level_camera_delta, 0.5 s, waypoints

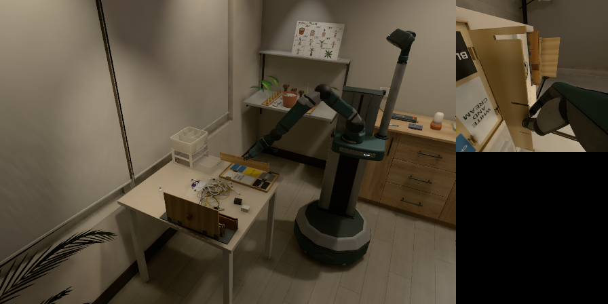R 102 990 1611, -62 68 40, -54 1 -84, 0, tips 15 39 124, 17 52 125, 7 45 63. Base. Camera 1151, 0 51 86, 100 0 0

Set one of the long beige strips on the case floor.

R495558455499494502501t502509497i501491497m500500500 B500500500
